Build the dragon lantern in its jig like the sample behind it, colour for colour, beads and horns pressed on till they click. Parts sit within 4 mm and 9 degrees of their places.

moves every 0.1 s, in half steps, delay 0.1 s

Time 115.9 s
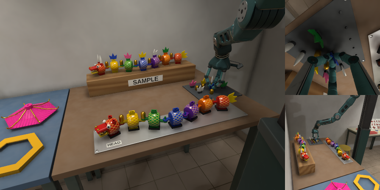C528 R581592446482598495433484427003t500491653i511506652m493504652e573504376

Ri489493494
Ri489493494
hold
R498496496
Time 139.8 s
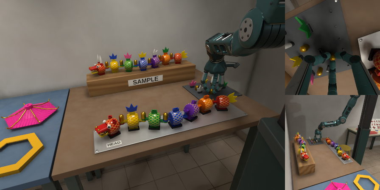C528 R577592436500600500444500417015t500485653i514508653m486508653e568513359

Rt500514492i482490488m518490488
Rt500516491i480489487m520489487
hold
R500500500t500515492m519489488
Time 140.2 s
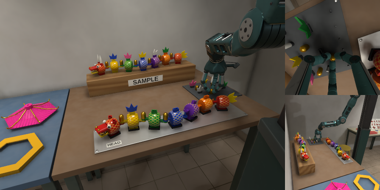C528 R577592436500600500444500417012t500486652i513507652m487507652e568513359

hold
hold
R499482498
R493464494500498500500
R473460477500486500500
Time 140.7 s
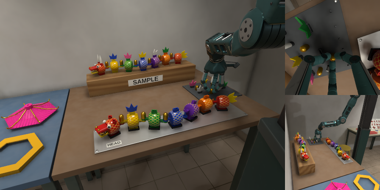C528 R577591436500600500444500417012t500486652i513507652m487507652e568514358

R450464453499472498500
R429462434500464500500
R417458424500458500500
R412458418500456500500
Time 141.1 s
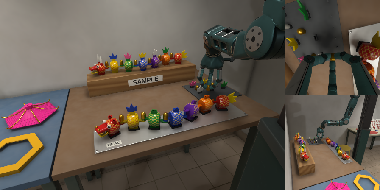C528 R567582428501600500459501409012t500486652i513507652m487507652e567517346

R411460416499456503500
R413462415499456503500
R415466414499456503500
R417474409499454503500
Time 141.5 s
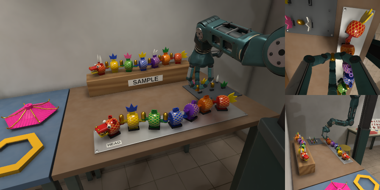C528 R549573410500600501491501400012t500486652i513507652m487507652e568519329

R422486407497452503500
R444508411497454503500
R467530421498458501500
R486540441497468499500
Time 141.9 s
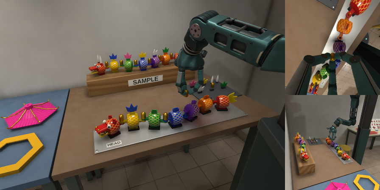C528 R533570390499600501525501403012t500486652i513507652m487507652e575518319

R497540462497478499500
R501524482498488501500
hold
hold
